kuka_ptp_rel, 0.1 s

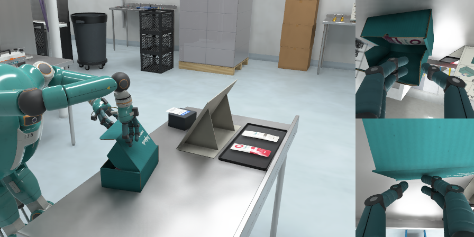R joints 113 43 -76 62 95 -88 -46, 639 -106 189, 13 6 -99, -1 100 6, 24, tips 0 -21 146, 12 20 147, -12 20 146. L joints 66 59 -45 138 29 -74 -19, 505 78 162, 76 -38 -53, 35 92 -16, 25, tips 0 22 146, 12 -20 147, -12 -21 146. Torso joints 438. Base. Camera 1084 -1325 797, -20 91 -37, 98 22 1

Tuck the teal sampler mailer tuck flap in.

L: PTP_REL {A1 6.18, A2 -2.27, A3 0.82, A4 -3.38, A5 9.76, A6 -6.21, A7 0.51}
L: GRIP(25.1)
